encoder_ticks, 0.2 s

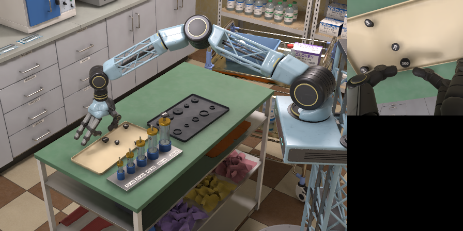R joints 31 73 45 62 -48 63 -30, 906 -159 58, -2 1 -100, 73 68 -1, 35, tips 0 -30 158, 30 125 157, 0 28 160, -30 125 156. Torso joints 625. Camera 464 1643 1300, 6 -84 -53, -100 -7 0
2402,2876,2555,2753,1497,2768,1706,35,0,-30,158,30,125,157,0,28,160,-30,125,156,625

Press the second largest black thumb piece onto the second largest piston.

2403,2881,2551,2761,1485,2746,1684,35,0,-31,158,30,125,156,0,28,160,-30,125,157,625
